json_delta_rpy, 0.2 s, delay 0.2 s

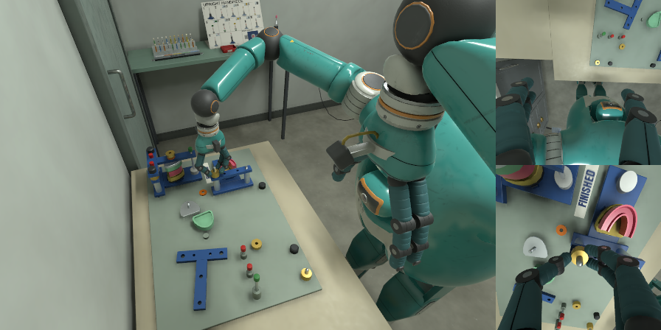R 483 -328 108, 0 0 -100, -95 -32 0, 19, tips 0 -18 145, 12 17 146, -12 19 146. L 343 146 406, 0 0 -100, 0 -100 0, 126, tips 0 75 145, 12 -74 147, -12 -74 147. Base. Camera 565 336 707, -21 -72 -66, -95 30 -2

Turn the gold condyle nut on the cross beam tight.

{"right": {"position": {"x": -0.4, "y": -0.7, "z": -0.3}, "rotation": {"roll": 0.0, "pitch": 0.0, "yaw": -25.3}, "grip": 0.03, "thumb": {"thumb_x": 0.0, "thumb_y": 1.1, "thumb_z": -1.0}, "index": {"index_x": 0.0, "index_y": -1.5, "index_z": -1.1}, "middle": {"middle_x": 0.0, "middle_y": -1.5, "middle_z": -1.2}}}
